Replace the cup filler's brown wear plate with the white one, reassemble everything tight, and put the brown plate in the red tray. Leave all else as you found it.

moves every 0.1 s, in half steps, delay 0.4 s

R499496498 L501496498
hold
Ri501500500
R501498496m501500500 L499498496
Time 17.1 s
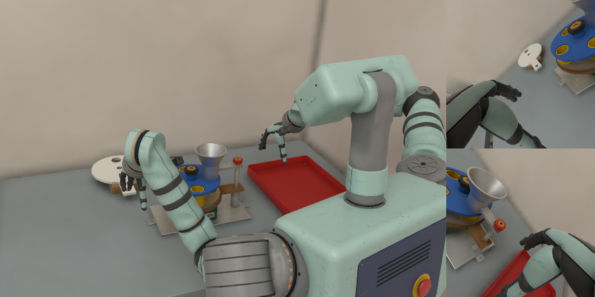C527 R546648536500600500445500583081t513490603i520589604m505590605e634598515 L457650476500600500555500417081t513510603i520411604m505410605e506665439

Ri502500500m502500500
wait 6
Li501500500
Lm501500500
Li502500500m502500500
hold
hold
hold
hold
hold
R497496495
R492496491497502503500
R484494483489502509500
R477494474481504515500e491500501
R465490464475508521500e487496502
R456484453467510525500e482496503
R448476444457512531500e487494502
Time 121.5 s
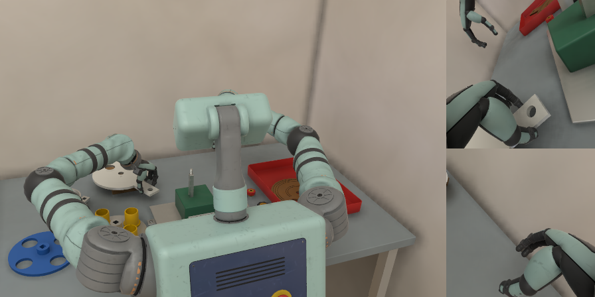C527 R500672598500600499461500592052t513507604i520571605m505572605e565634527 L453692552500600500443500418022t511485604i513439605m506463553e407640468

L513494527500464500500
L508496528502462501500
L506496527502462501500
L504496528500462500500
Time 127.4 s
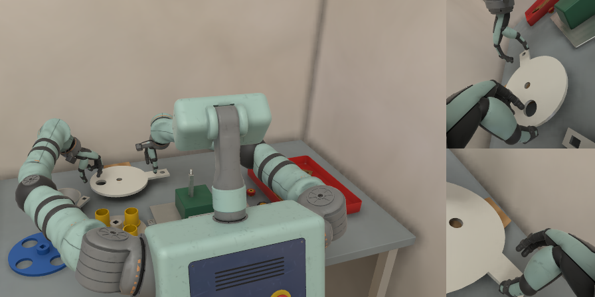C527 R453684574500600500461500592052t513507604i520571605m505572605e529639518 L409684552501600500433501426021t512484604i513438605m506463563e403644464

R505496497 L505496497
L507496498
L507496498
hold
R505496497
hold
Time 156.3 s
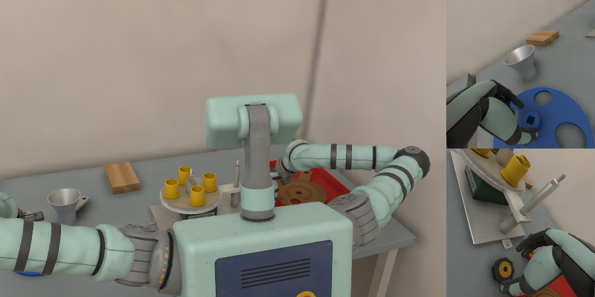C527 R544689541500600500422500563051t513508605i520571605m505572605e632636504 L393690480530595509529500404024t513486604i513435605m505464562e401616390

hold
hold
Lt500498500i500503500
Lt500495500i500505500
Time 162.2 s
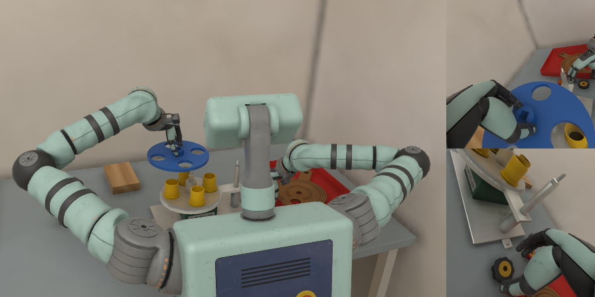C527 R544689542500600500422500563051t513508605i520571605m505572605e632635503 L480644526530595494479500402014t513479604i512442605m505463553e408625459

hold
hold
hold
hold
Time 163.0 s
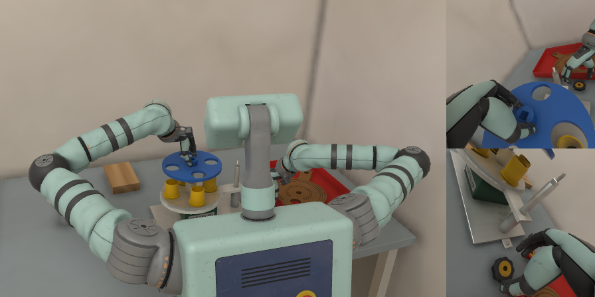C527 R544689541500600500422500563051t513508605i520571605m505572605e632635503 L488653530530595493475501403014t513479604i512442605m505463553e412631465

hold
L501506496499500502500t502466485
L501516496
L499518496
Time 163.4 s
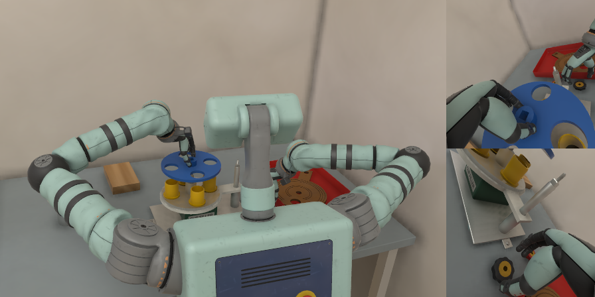C527 R544689541500600500422500563051t513508605i520571605m505572605e632635503 L487653530531595493475501403014t513479604i512442605m505463553e411631465

L499516496498500499500
L499508498
hold
Lt507466485
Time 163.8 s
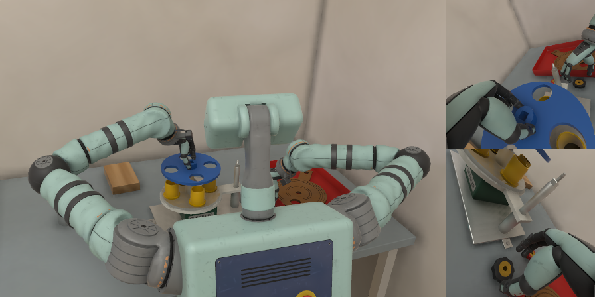C527 R544689541500600500422500563051t513508605i520571605m505572605e632635503 L487656530530595493475501403014t510479604i512442605m505463553e411632465

hold
L501498496500498500500
L501498496500490500500
L503498497498482501500
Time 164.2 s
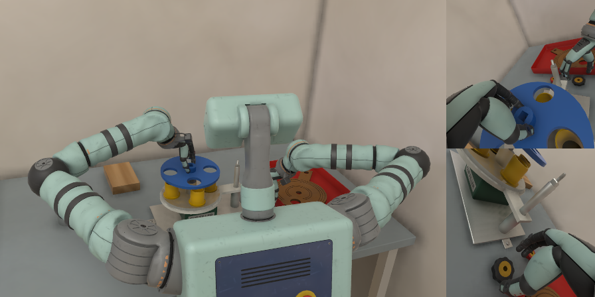C527 R544689541500600500422500563051t513508605i520571605m505572605e632635503 L487658530530595492475500403014t508479604i513442605m505463553e411633465

L502498499498482501500
L503500497498484499500t508466485
L501504496
L499506498
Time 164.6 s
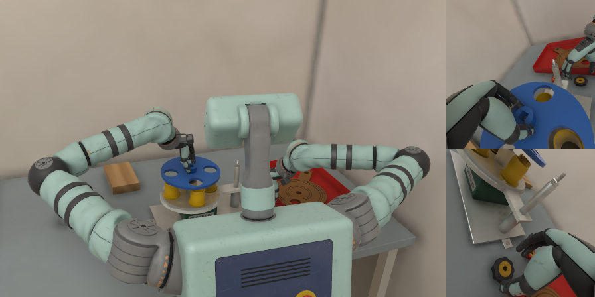C527 R544689542500600500422500563051t513508605i520571605m505572605e632635503 L487659530530595493480499402014t509479604i513442605m505463553e411633465

L499504498
hold
hold
hold
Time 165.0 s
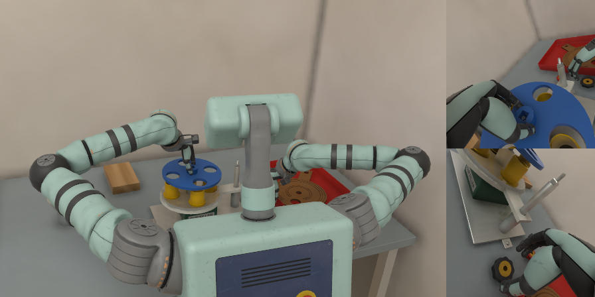C527 R544689541500600500422500563051t513508605i520571605m505572605e632635503 L488660530531595495489498401014t512479604i513442605m505463553e412631465

L497506497498504493500
L495516496496508484500
L492518498497508482500
L495516496498508485500
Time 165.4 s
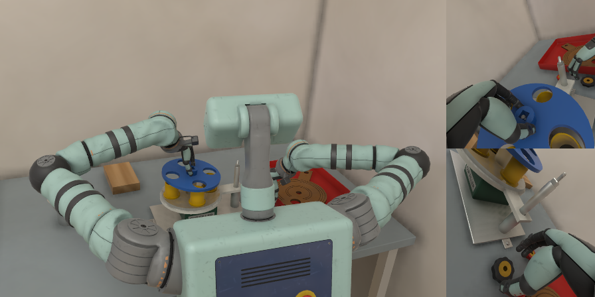C527 R544689542500600500422500563051t513508605i520571605m505572605e632635503 L488661530531595494489498401014t511479604i513442605m505463553e412632466

L497508497
L499500498499502496500
hold
hold
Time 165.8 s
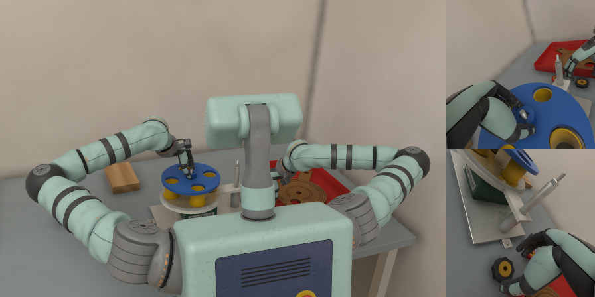C527 R544689542500600500422500563051t513508605i520571605m505572605e632635503 L487664530540591491483497401014t511479604i513442605m505463553e410636464

R497512497 L499500496t505473490i505526490
R497526497 Lt501490498i501510498
R499528498 Lt500501500i501500500
R499524498 L499498496t500501500i501499500
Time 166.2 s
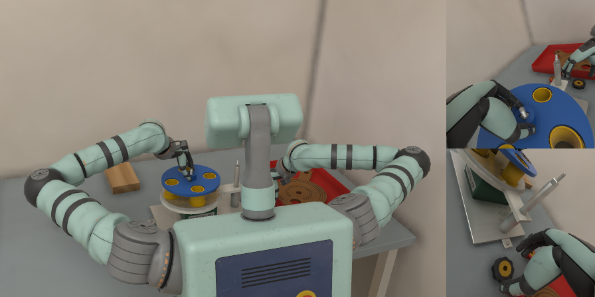C527 R544689541500600500422500563051t513508605i520571605m505572605e632635503 L487665530542590490482497402014t512479604i513442605m505463553e409639463

R499516498 Lt500502500i501499500
R499510498 Lt500502500i500499500
Lt500507500i499495500m500500502
Lt501506500i500493500m500501505
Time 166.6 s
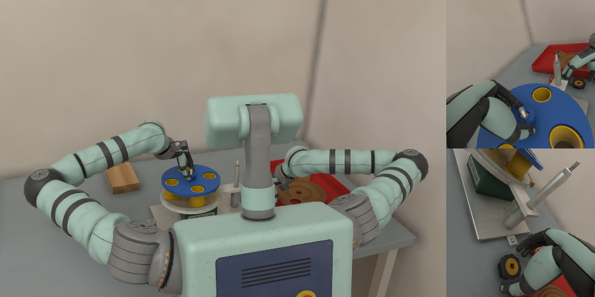C527 R544695541500600500422500563051t513508605i520571605m505572605e632638504 L487665530542590490482498402017t512481604i512440605m505463553e409639463

Lt501504500i500493500m500500505
Rt500505500i500495500m500494500 Li500494500m500500505
Rt500511500i500489500m500489500 Li500496500m500500505
Rt500503500i500495500m500494500
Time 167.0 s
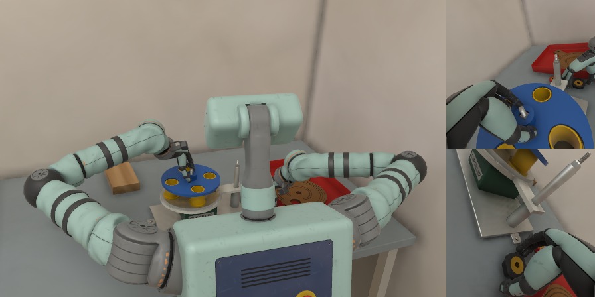C527 R544697541500600500422500563051t513508605i520571605m505572605e632640505 L487665530542590490482497402022t512485604i512437605m505463553e409639463

Rt500506499i500498499m500498499 Lt500499500m500500503
Rt501512498i500496499m500496498
Rt501520496i499492499m500492498
R501496498i499491499m500491498 L501488498i499500500
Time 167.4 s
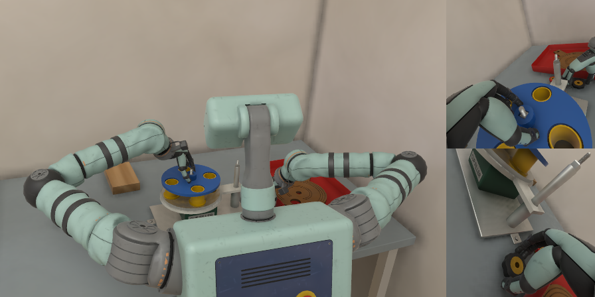C527 R544697541500600500422500563038t513514605i520565606m505565605e632640505 L487665530542590490482497402027t512487604i513431605m505463560e409639463

R501492498t501518496i499490498m500489497 L501472498i500501500
R501490498 L499462498i500503500
R499490498 L499460498i500504500
R499484498m500490498 L501470498
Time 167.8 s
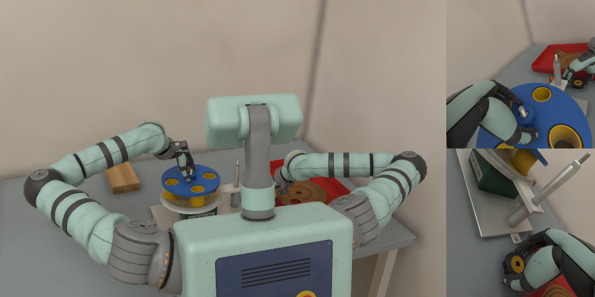C527 R544697541500600500422500563035t513517604i520564605m505565605e632640505 L487665530542590490482497402027t513486604i513431605m505463562e409639463

R501474498 Li500502500
R501474498
R499484498 L499496496
hold
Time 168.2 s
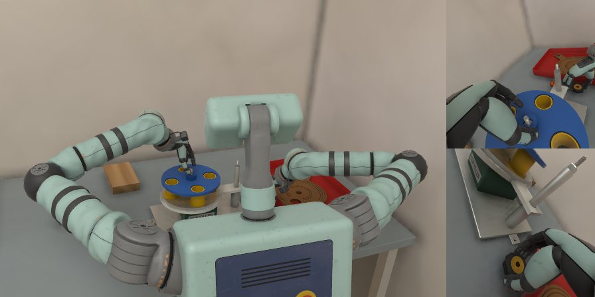C527 R544696541500600500422500563034t513516604i520563605m505564605e632639504 L487658530542590490482497402025t513486604i512433605m505463562e409635463

hold
hold
hold
hold
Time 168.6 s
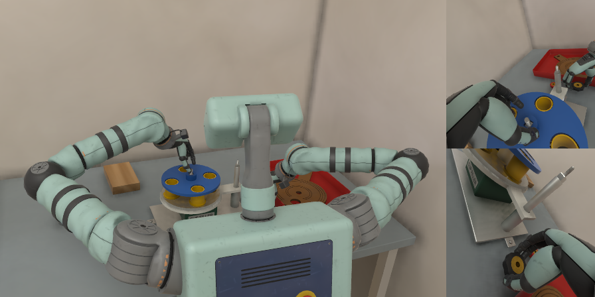C527 R544692541500600500422500563034t513516604i520563605m505564605e632637504 L487657530542590490482497402025t513486604i513435605m505463562e409634463

R499498498
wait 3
Lt500501501i500499501m500500501
Lt500506501i501493501m499500510
Lt500514501i504485501m499490528
Lt500520499i506481499m499465539
Lt500519498i505484498m499453532
Li504490498m501457516
Lm501475503
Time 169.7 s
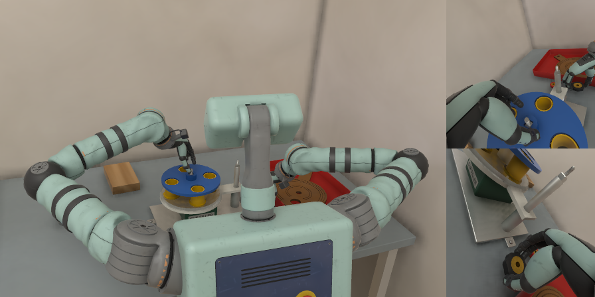C527 R544692541500600500422500563034t513516604i520563605m505564605e632637504 L487657530542590490482497402030t512489605i513431606m505464568e409634463

hold
Lm501496499
R499482498 L488492498499500502500t500498501i500501501m500501500
R497458497502496501500 L470484501496500505500t500492502i500504501m500505500
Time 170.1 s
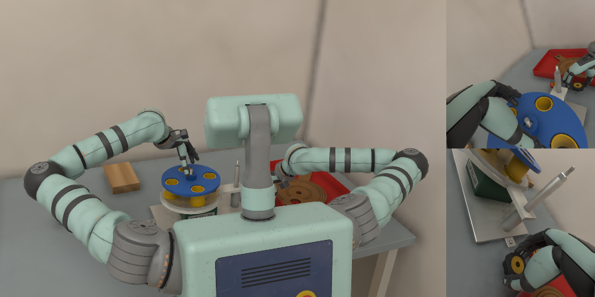C527 R544692541500600500422500563034t513516604i520563605m505564605e632637504 L487657530542590490482497402081t512510603i519411604m505414606e409634463

R493434496502492501500 L445480502495498509500t500496501i500504501
R487414494501492498500 L419486504492496512500t500497501i500503501m500501500
R479402494499490498500 L406492505491498514500t501493502i500506501m500503500
R469400493500490500500 L402496506491498514500t500497500i500505500m500505500
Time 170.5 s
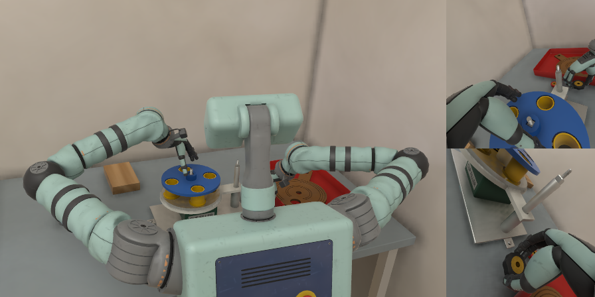C527 R544690541500600500422500563034t513516604i520563605m505564605e632637504 L485657530541590489482496402081t512510604i520412605m505412605e409634463

R459404490500490500500e466466523 L402500506491498514500m500505500
R450408487500488500500 L402504506491496516500i500502499m500505500
R442416484500488500500 L402506506491496516500t500495499i500504500m500505500
R434424484500490500500 L402506506491498516500t500492500i500505500m500505500
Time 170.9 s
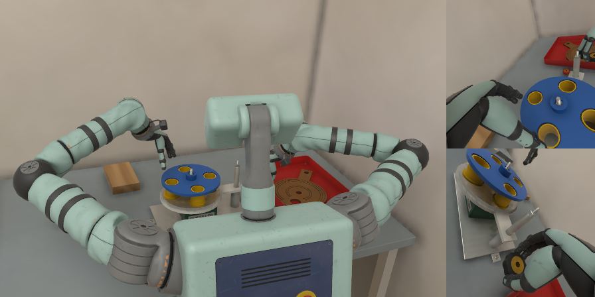C527 R540672541500600500418500557034t513516604i520563605m505564605e630630504 L467655531533593484484489402073t513503605i520418606m505416605e406631458

R424432481500490500500 L403510504491498516500t500489500i501509500m500505500
R417442479500490500500 L403512502491496516500t500497500i501504500m500505500
R412456479500490500500 L405514502491496516500t500494500i500508500m500509500
R406468478500490500500 L405516502491498516500t500497500i500505500m500505500
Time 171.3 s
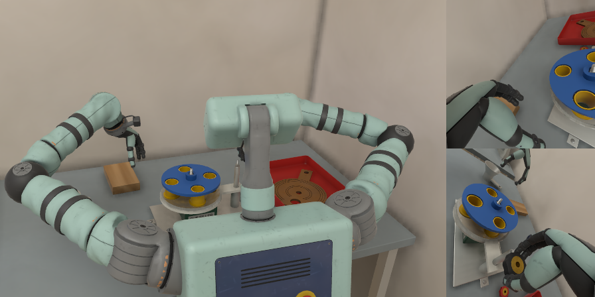C527 R527651538501600500413501549034t513516604i520563605m505564605e618622512 L443656533522595477488480403062t513498605i519423605m505424605e403630454

R405484477501490502500 L406520500491498516500t500492500i500510500m500508500
R404502479501490502500 L409526497491498516500t500491500i500505500
R418526481499490502500 L416534495491498516500t500490500i500505500m500507500
R440550486501490502500 L425544492491496514500t500496500i500506500m500505500
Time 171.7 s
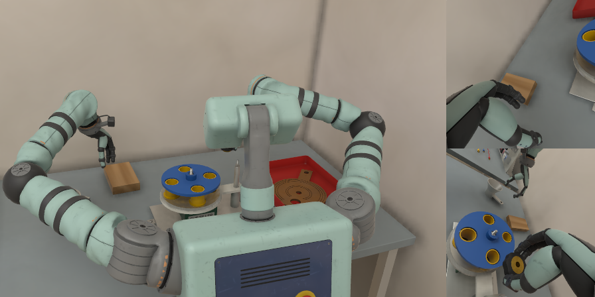C527 R510642534502600500410502543034t513516604i520563605m505564605e604617517 L423660534514595472492472404049t513492605i520430605m505430605e403630453

R465558491501492502500 L448546486494498513500t500496500m500505500
R489550496 L478540483497500510500t500499500i500501500m500501500
R501532496 L498526487t501492498i499502499m500503499
R505512497 L504510493t500497500i500502500m500502500
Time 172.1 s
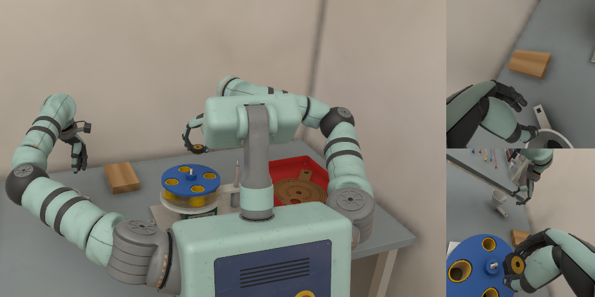C527 R490645530502600500407502536034t513516604i520563605m505564605e585617521 L403667533504594465497465406032t513482605i520438605m505438605e404632455

Lt500495499i500504500m500503500
Lt501490498i500506499m500505499
Lt500501500i500501500m500501500
Li500498500
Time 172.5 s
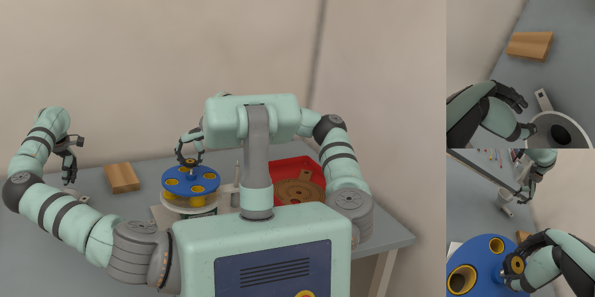C527 R487655529501600500406501533034t513516604i520563605m505564605e581623523 L398675531500593463499463407024t513478604i520442605m505441605e402635453

hold
R507496498 L507494498
hold
hold
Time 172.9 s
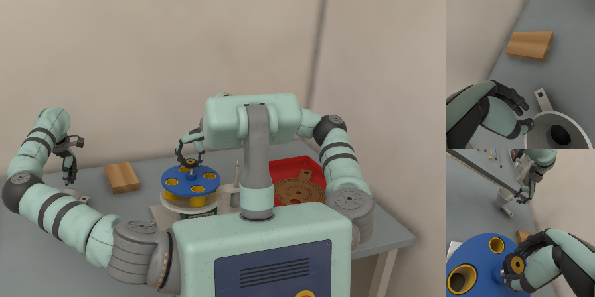C527 R487655530501600500406501533034t513516604i520563605m505564605e581623523 L398675531500593463499463407015t513473604i520446605m505445605e402636453

hold
R502498499500498500500
R504502501
R504506501500498500500
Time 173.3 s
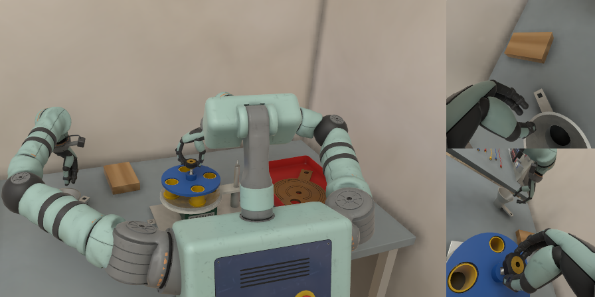C527 R487655530501600500406501533034t513516604i520563605m505564605e582623523 L398675531500593463499463407021t513477604i520443605m505444605e402636453

R504508499
R503508497
R503506497
R502506499
R502508499
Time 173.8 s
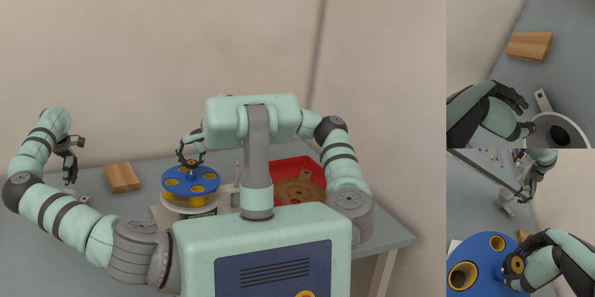C527 R487656530501600500405501532034t513516604i520563605m505564605e582624523 L398675531500593463499463407021t513477604i520443605m505444605e402636453

R502508499
hold
R502498499
hold
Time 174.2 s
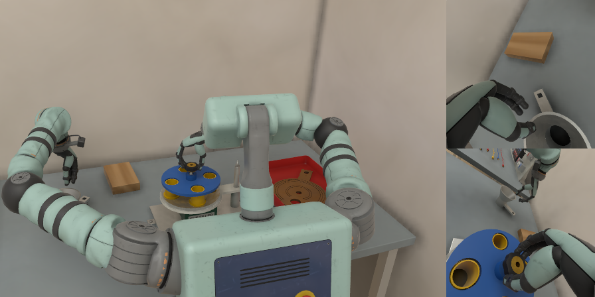C527 R487658530501600500405501532034t513516604i520563605m505564605e582626523 L398675531500593463499463407021t513477604i520443605m505444605e402636453

hold
R505498497t501512498i499495500m500494499
R507498498t500502500i500499500m500499500
R514498496t500499500i500501500m500501500
R521496494t500498500m500501500
R526496491t500497500i500500499m500500499
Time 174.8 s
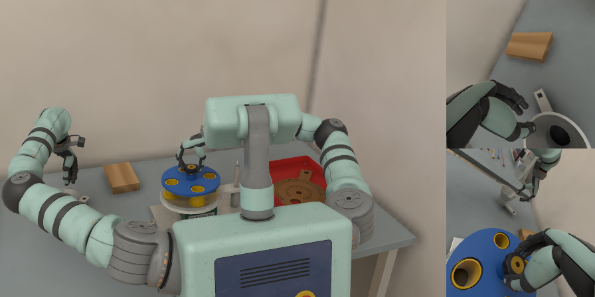C527 R487659530501600500405501532034t513516604i520563605m505563605e582626524 L398675531500593463499463407021t513477604i520443605m505444605e402636453

R529496494t500496500i499498500m500498500
R533496510500500500500t500492500i499500500m500499499
R539496524t500488500i498502500m500501499
R544498522i498498501
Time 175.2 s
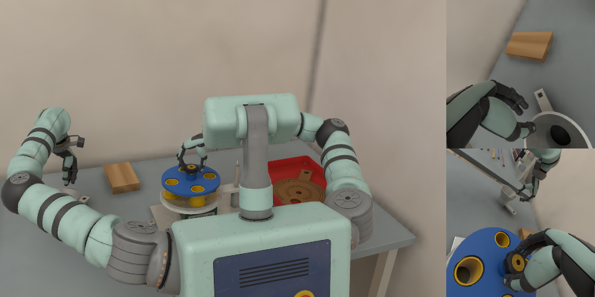C527 R489659529501600500405501532042t513515604i521570605m505571606e585626523 L398675531500593463499463407021t513477604i520443605m505444605e402636453

R545496510t500494500i498493502
R536496490i500490502
R525496472i501488502
R513498458i501490501
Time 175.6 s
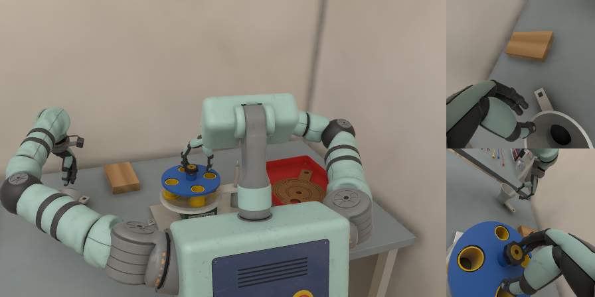C527 R493659532501600500405501532058t513508605i521583604m506575605e589627523 L398675531500593463499463407021t513477604i520443605m505444605e402635452

R501498448i504493501
R486498450i504500500
R474498456i503503500
R466500469i501504499m502507501
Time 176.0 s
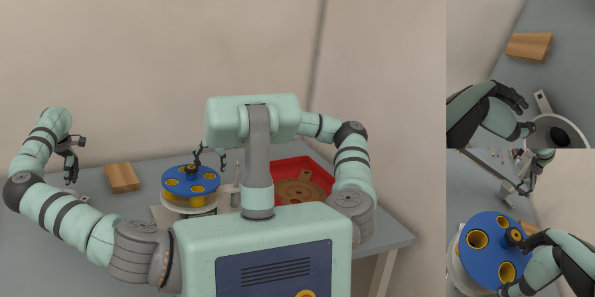C527 R501659532500600500406500533063t513502605i516578605m505577605e596627522 L399675531500593463499463407021t513477604i520443605m505444605e402635453

R461502484i500504500m502511502
R465504506m502514502
R473504525m501516502
R487502542m499515501
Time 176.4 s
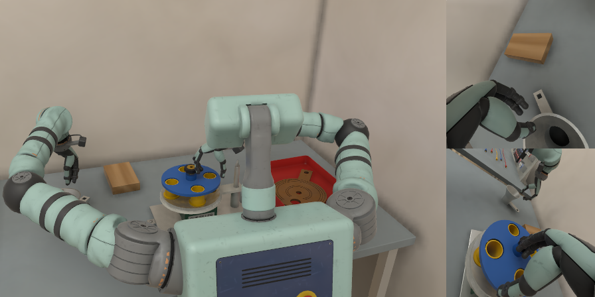C527 R500658522500600501406500533055t513502605i520572606m504568604e595624522 L399675531500593463500463407021t513477604i520443605m505444605e402636453

R503502553m496511500
R518500550m495502500
R529496540m496498500
R539496524i497492501m499493500
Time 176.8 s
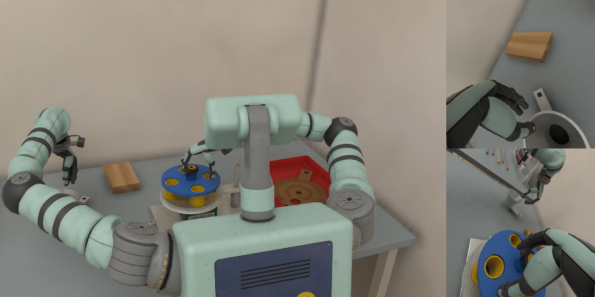C527 R492659521500600500405500531061t513502605i520576606m510575606e588625523 L398675530500593463500463407021t513477604i520443605m505444605e402636453

R541496508i498489501m500492500
R537496488i499487501
R527496473i501487501
R515496459i501490501
